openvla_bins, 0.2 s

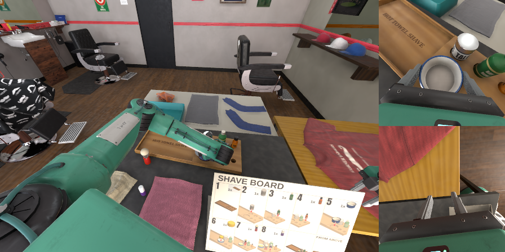R 648 266 544, 1 75 66, -6 66 -75, 45. L 91 135 810, -25 7 97, 94 -22 26, 96. Base. Head 27 41. Camera 698, 0 -75 -66

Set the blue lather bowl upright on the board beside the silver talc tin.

128 128 128 128 128 128 104 128 132 131 128 128 128 200 128 128 128 128 128
